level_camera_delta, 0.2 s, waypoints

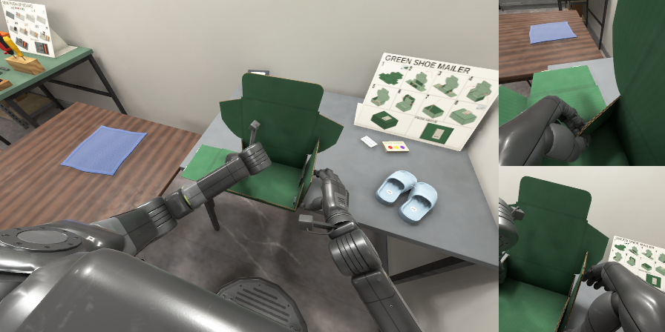R 174 500 303, -24 78 58, 38 -47 80, 85, tips 17 -4 124, 21 97 125, 4 96 125, -12 97 122, -28 97 106. L -24 588 473, 31 83 46, 94 -22 -24, 0, tips 17 -43 123, 19 -56 125, 4 -55 125, -12 -46 119, -28 -53 109. Base. Head 20 51. Camera 624, -1 79 62, 100 1 0

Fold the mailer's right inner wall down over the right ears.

R489510477508505492499t498501500i500500500r500500500l501500500 L502514499497501499500t504463477i501522490m501512494r500500500l500500500 B500500500 E501499
